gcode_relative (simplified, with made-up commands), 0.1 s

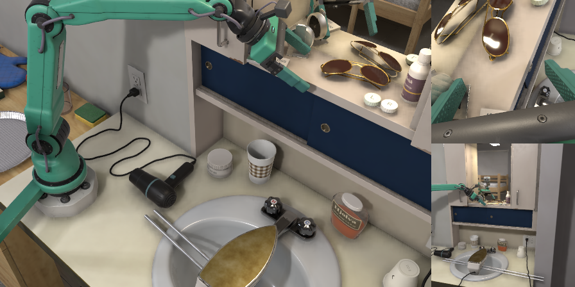R 565 181 449, 75 24 -62, 24 -97 -9, 110. Camera 712 -663 1022, -27 67 -69, 93 37 0

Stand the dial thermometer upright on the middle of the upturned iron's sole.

G91 G1 X0.1 Y0.4 Z-0.9
